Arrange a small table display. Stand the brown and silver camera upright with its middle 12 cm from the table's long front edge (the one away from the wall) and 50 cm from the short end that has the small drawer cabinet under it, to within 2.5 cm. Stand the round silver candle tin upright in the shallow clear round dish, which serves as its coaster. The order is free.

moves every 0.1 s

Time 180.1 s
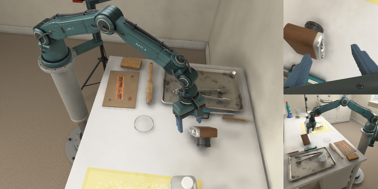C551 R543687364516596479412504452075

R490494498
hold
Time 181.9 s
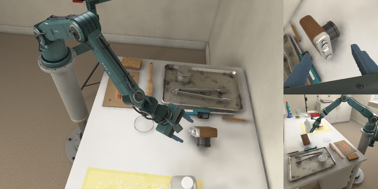C551 R541690361568573503455545423075

R501503499502488485500
R501503500502489485500
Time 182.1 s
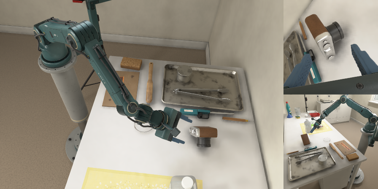C551 R541691361573567509464549421075

R501502501502489485500
R501502500502489486500
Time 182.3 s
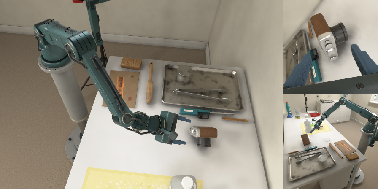C551 R542691361581556518480555419075

R501502500501489487500
R500503500501492490500
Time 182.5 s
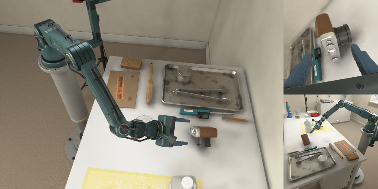C551 R542692361584548525492557418075

R500502500501495494500
R500501500500497497500
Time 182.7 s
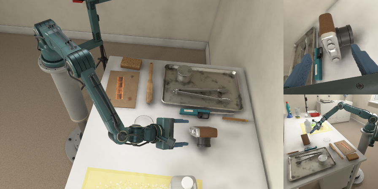C551 R542692361585545528497557418075

hold
hold
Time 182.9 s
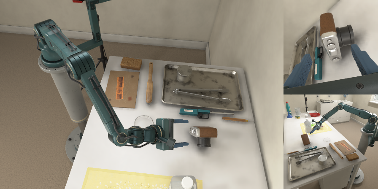C551 R542692361585543530499557418075

hold
R512506504
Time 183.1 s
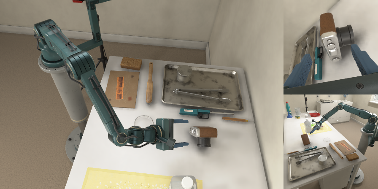C551 R542693361585543529499557418075

R524512508
R527514509
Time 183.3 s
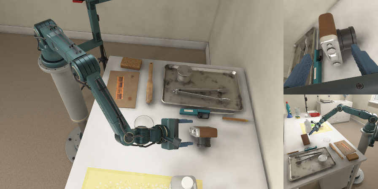C551 R548696363585543530499557418075

R523512507
R518509506
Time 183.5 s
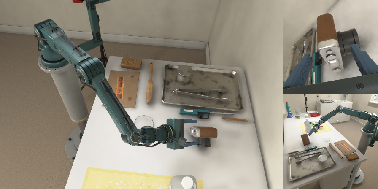C551 R552698364585543530499557418075

R513507505
R507504503
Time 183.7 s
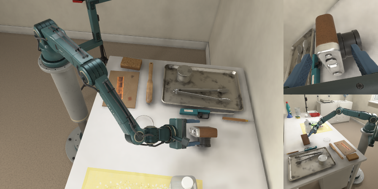C551 R555700366585543530499557418075

hold
hold
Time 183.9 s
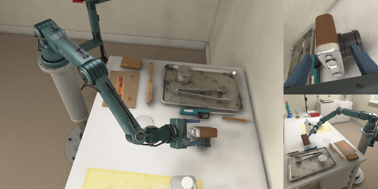C551 R556700366585543530499557418075

R500499500500501500460
R500499500500500500460
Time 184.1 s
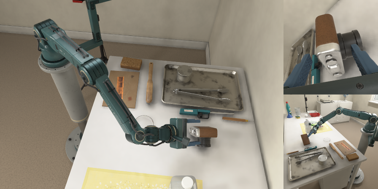C551 R556699366585543529499557418075

R500500500500500499460
hold
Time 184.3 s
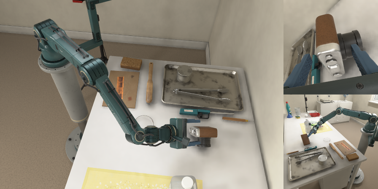C551 R555699366586543529499557418065

hold
R500500500500500500460
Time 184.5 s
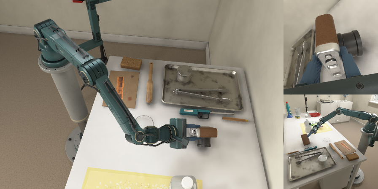C551 R555700365586543529499557418036

R500499500500500500464
hold
hold
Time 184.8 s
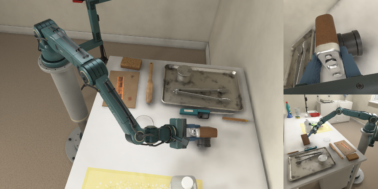C551 R555700365586543529499557418036

hold
hold
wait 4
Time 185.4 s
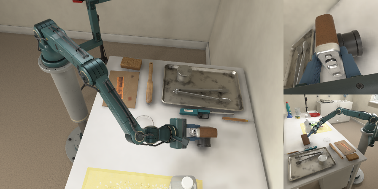C551 R555700365586543529499557418036

hold
R499493500
R499487501
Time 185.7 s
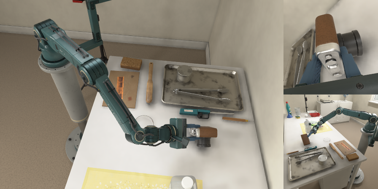C551 R555699366585543529499557418036

R498479501500500500500
R496474502501500500500
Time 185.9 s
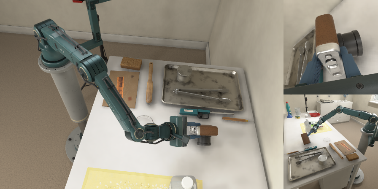C551 R555695366585544529498557418036

R492469502501500503500
R488469503502501507500
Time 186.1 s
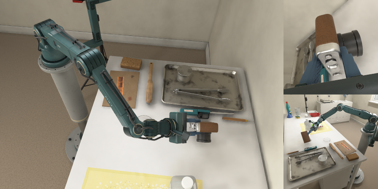C551 R553689366584546529497558418036

R481473503502502511500
R474479504503502514500
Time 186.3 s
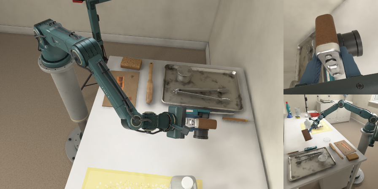C551 R550683367580552529491558419036

R468486503503503516500
R465493503503503517500
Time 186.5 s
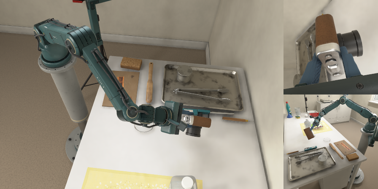C551 R543680368574561528482558421036

R463498503503502517500
R462501502503502518500
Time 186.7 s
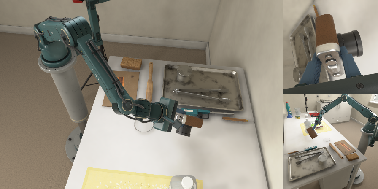C551 R535679368566570528473557422036

R461503502503503518500
R461504502503503518500
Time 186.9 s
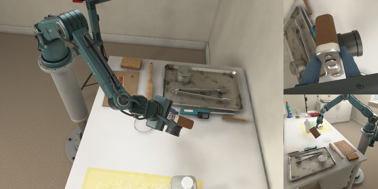C551 R527680369556578528464554424036

R460503502504503518500
R461502502504503518500
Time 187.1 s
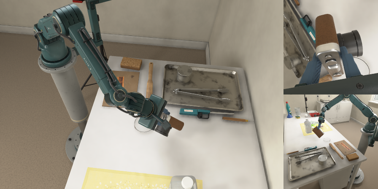C551 R518681369545584529455550426036

R461502503503503518500
R461502503503503518500
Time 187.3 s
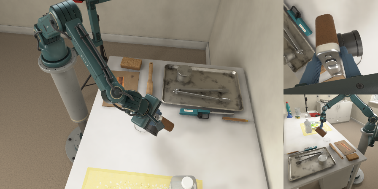C551 R510681370534589530447545428036

R461502503503503518500
R461502503503502518500
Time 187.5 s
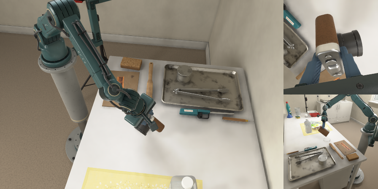C551 R504682370526591531441540430036

R460502503504502519500
R460502502504503519500
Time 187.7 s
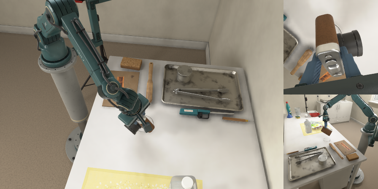C551 R493682371510594534434532432036

R461504502503503519500
R462507503503503519500
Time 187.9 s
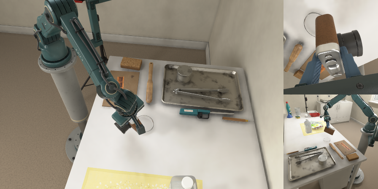C551 R487683372502594535429526434036

R467511503504503519500
R473516503504503518500
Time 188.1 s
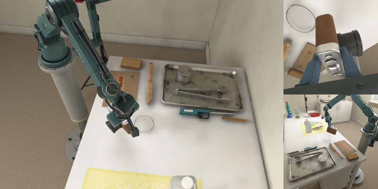C551 R477685372487592538424515437036

R482518502503502517500
R488519502502501514500
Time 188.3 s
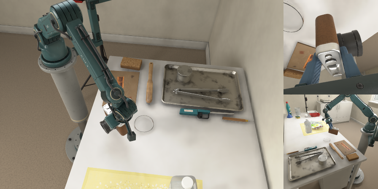C551 R473689373476589540422507438036

R494518501502501510500
R497516500502501506500
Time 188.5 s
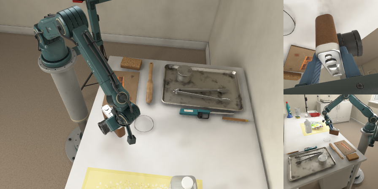C551 R472693373470586541421502439036

R499512500
R500510500
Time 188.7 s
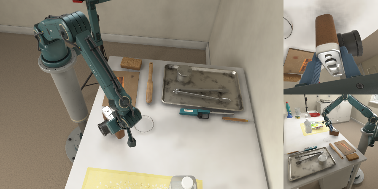C551 R471696373469585542420500439036

R500506500500500501500
hold
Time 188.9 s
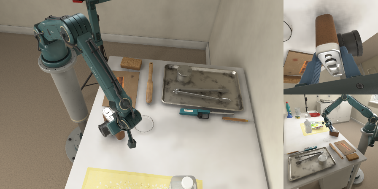C551 R471698373468585542420500439036

hold
R500505500
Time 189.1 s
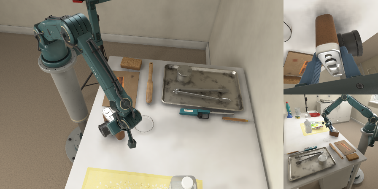C551 R471698373468585541420500439036

R500511500501500501500
R500511500
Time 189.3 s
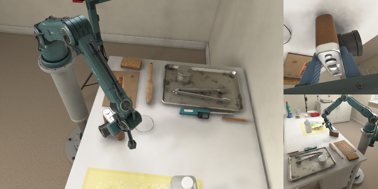C551 R471701373468585542420500439036

R500507500
R500503500
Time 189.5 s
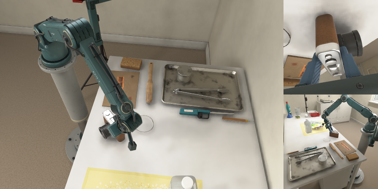C551 R471703373468585542420500439036

hold
hold
R500501500500500500523
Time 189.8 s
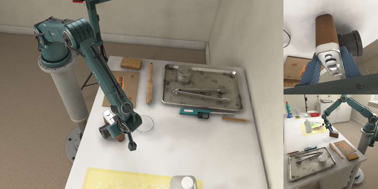C551 R471703373468585542420500439036

hold
hold
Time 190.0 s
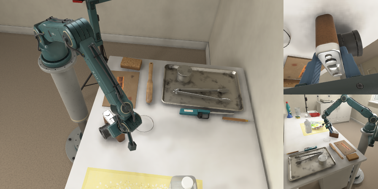C551 R471703373468585542421500439036

hold
hold
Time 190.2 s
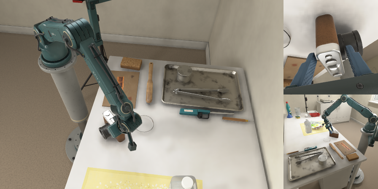C551 R471703373468585542420500439059

hold
hold
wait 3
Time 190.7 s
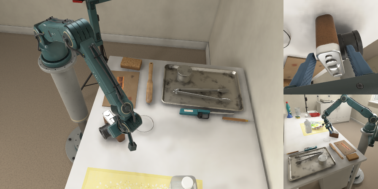C551 R471703373468585542420500439059

R499501501
hold
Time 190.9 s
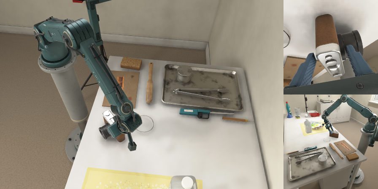C551 R471703373468585542420500439059

R500500500
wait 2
R501486501
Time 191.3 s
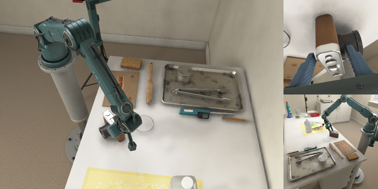C551 R471703373468585542420500439059

R503473504
R513468514
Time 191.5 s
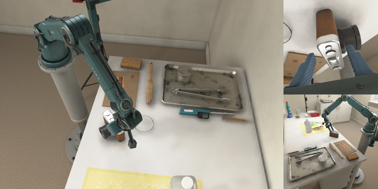C551 R472699374468585542420500439059

R523472527500500500540
R531483536500500500540
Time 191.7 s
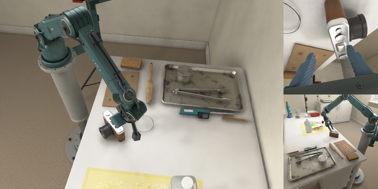C551 R477691379468585541421500439059

R535494539499500500540
R537499541498500498540
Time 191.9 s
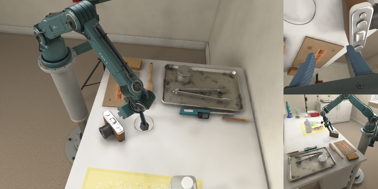C551 R484690388468586541421499439059

R537500540496500496540
R537501541494500495530
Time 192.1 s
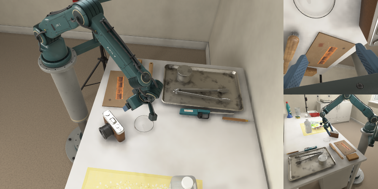C551 R492690396470587538421499439099

R538502541493501494500
R538502540493501494500
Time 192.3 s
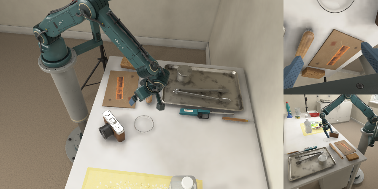C551 R498690403472590534421499439110

R538501539494500494500
R538501539494500494500
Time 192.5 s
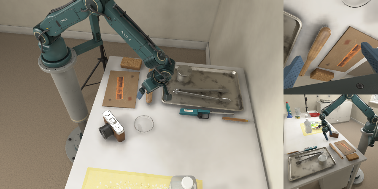C551 R506690412476593530420499440110

R537501539493500494500
R537501540493500494500
